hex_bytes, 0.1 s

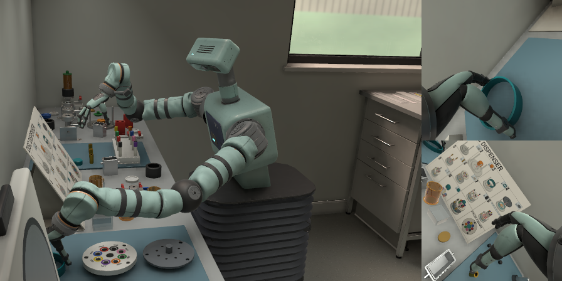R -386 517 1624, 0 100 0, -83 0 -56, 81, tips 13 -10 103, 18 89 104, 3 90 105. L -366 686 993, 0 100 0, 98 0 21, 81, tips 13 16 101, 18 -93 103, 3 -91 104. Base. Camera 713, 2 32 95, 100 -6 0

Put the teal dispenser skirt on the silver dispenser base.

8008008008008008000008008008008008008008008008008008008008008008000008027BD81580181880580081C809800800800
